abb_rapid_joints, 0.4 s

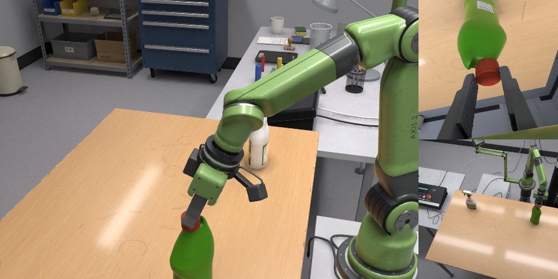R joints -28 3 114 -28 52 23, 349 141 1094, 37 0 -93, 0 100 0, 31. Camera 148 740 1612, 23 -84 -50, -96 -26 -1
MoveAbsJ [-28.2,2.7,113.8,-28.2,52.4,22.8], vmax, fine, tool0;
g_MoveTo 31.3;

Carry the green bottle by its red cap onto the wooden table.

MoveAbsJ [-28.2,2.7,114.0,-28.2,52.1,22.9], vmax, fine, tool0;
g_MoveTo 62.5;
